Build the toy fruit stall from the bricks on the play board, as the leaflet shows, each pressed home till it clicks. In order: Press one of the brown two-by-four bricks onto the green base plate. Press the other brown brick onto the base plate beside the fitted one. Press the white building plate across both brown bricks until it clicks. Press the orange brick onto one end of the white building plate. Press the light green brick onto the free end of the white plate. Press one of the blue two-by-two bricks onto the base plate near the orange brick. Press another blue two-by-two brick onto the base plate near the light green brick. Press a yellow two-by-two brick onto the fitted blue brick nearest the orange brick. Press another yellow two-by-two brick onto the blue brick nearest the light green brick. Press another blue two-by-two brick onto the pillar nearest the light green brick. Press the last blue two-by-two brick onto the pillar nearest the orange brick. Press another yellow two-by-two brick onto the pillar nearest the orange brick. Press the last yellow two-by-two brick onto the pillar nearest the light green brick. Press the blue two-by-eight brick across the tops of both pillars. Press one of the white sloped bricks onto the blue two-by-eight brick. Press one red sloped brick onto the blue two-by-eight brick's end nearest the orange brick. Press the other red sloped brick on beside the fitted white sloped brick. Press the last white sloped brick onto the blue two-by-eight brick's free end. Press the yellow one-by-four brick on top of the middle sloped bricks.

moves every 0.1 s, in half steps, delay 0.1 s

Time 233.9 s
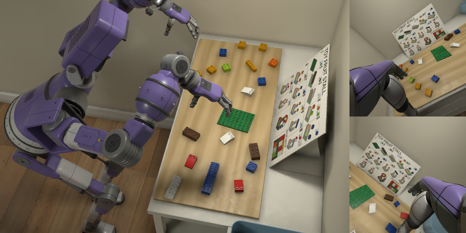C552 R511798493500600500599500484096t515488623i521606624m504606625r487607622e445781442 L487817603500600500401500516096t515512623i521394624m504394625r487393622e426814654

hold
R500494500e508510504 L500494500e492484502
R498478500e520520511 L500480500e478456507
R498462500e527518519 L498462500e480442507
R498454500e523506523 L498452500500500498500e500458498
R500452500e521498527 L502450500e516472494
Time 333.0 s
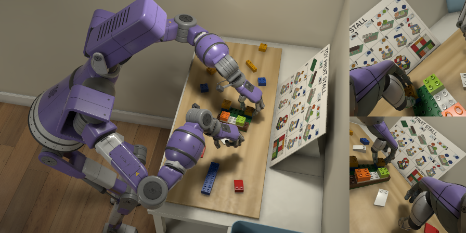C552 R527854494500600499599500515046t515516624i523577625m506577626r490541566e464821427 L553861538502600500408502539025t515475624i524434625m505434625r490458556e491818613

L500496500i500499500m500499500
L498492502t500501500i500499500m500498500
L500482504t500501500i500498500m500498500
L503474508500496500500t500502500i500497500m500497500
L507466520500472500500t500507499i500492499m500492499r500501503
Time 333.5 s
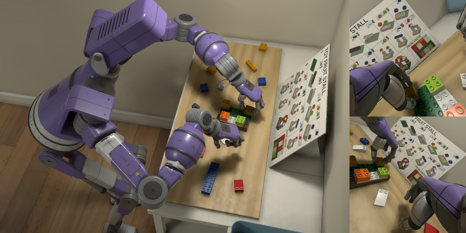C552 R527854494500600499599500515046t515516624i523577625m506577626r490541566e464821427 L553859539502600501408501539031t515478625i524432626m506432625r490458556e491817613

L514464535500446500500t500511500i500487500m500487500r500501505e510480493
L519470547500434500500t500509500r500501505e509480491
L522480557500430500500t500505500m501494500r500501506
L524488563500430500500r500501505
L524496563500432502500
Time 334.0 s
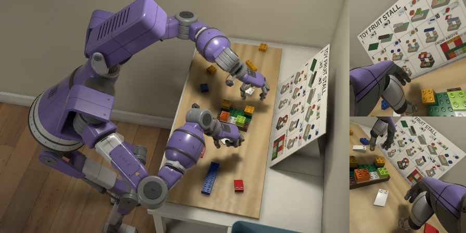C552 R527854494500600499599500515046t515516624i523577625m506577626r490541566e463821427 L557851549501600501400501492054t515488625i524419626m506419625r490459562e493813612

L524502563500432502500
L524508565500430500500e511496479
L522516563502432500500
L522520563502432500500
L522526559500432500500
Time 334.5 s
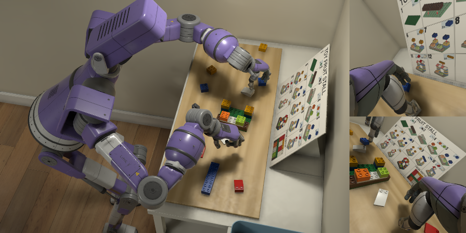C552 R527854494500600499599500515046t515516624i523577625m506577626r490541566e464821427 L564852567500600501426500433054t515488624i524419626m507419625r490460566e495813606

L522528555500432500500
L519528549500432500500
L515524539502434498500
L510520525502444498500
L507518516502458500500
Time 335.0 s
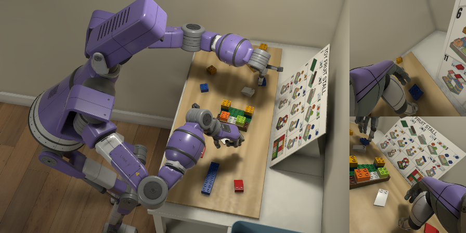C552 R527854494500600499599500515046t515516624i523577625m506577626r490541566e464821427 L569859581500600500483500402054t515488624i524419626m507419625r490460566e499814593

L503512508500478500500
L500502504500494500500
hold
hold
L504514500t500496500i500503499m500503500
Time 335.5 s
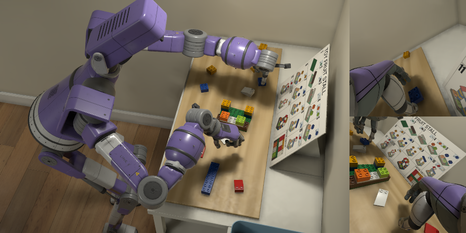C552 R527854494500600499599500515046t515516624i523577625m506577626r490541566e464821427 L570861583500600500503500400054t515488624i524419626m507419625r490460566e500813584

L506528502500502498500t500491500i500508499m500508500
L504528502t500488500i500512500m500512500
L502522500t500489500i500512500m500512500
L500512498t500490500i500511500m500512500
Lt500490500i499512500m500512500
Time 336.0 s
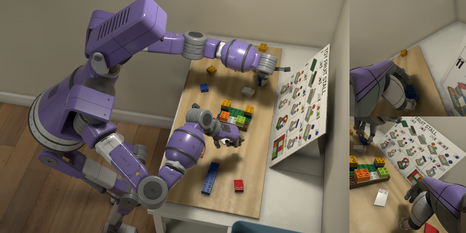C552 R527854494500600499599500515046t515516624i523577625m506577626r490541566e464821427 L571867584500600500502500400033t515477624i524430625m507430625r490460566e500815583

Lt501496499i499503499m500502499
L500502500t502481494i498508497m499507496r500500498
Lt503468488i498513495m499512493r500500497
Lt504466486i498515494m499514493
Lt504465486i498519494m499517493r500500497
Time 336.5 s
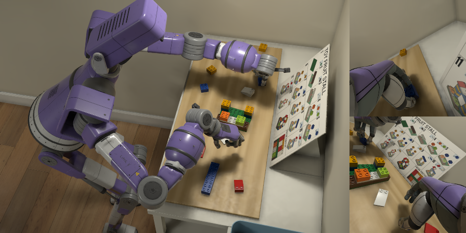C552 R527854494500600499599500515046t515516624i523577625m506577626r490541566e463821427 L571867583501600500502500400026t515475624i524433625m506433625r490460564e500815583

Lr500500497
L500498500t504467487i497519494m499518493
L500488496r500500497
L497476492500504500500
L495466484500526500500e495494546
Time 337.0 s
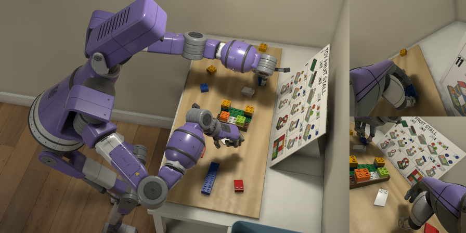C552 R527854494500600499599500515046t515516624i523577625m506577626r490541566e464821427 L571866583500600500502500400025t515474624i524434625m507434625r490460560e500815583

L490462477500550500500r500499498e489498573
L484462465500564500500e485502575
L479466453500570500500e482500567
L478466445500574500500r500499499
L478468441498574500500
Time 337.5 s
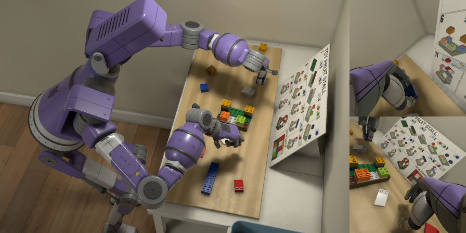C552 R527854494500600499599501515046t515516624i523577625m506577626r490541566e463821427 L567857575501600500457501410025t515474624i524434625m507434625r490459557e497814600

L476474439498574502500
L476480437500574502500r499499499
L476484437498574500500e488492531
L474490438498574500500e488492529
L474498436498574500500e489498521
